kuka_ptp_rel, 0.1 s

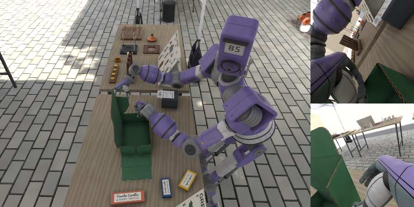R joints 60 32 -2 76 79 -73 10, 607 -229 159, -5 80 -60, 100 7 1, 43, tips 15 17 124, 21 75 125, 4 76 125, -13 77 122. L joints 62 -3 -43 82 49 -60 -62, 519 -192 78, 43 -27 -86, 16 96 -22, 0, tips 17 -40 105, 20 -51 106, 7 -44 70, -10 -41 62. Torso joints 429. Base. Camera 574 856 1108, -12 -73 -67, -99 14 1

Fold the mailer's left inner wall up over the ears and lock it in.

R: PTP_REL {A1 -2.32, A2 1.69, A3 0.26, A4 4.96, A5 -0.30, A6 -0.91, A7 0.32}
R: GRIP(43.9)
L: PTP_REL {A1 1.02, A2 0.80, A3 -0.90, A4 0.45, A5 0.84, A6 0.21, A7 1.14}
L: SET_thumb({thumb_x -0.2, thumb_y 3.8, thumb_z 1.2})
L: SET_index({index_x -0.1, index_y -6.0, index_z 1.0})
L: SET_middle({middle_x -1.0, middle_y -0.7, middle_z 2.3})
L: SET_ring({ring_x 0.0, ring_y 0.0, ring_z 1.2})
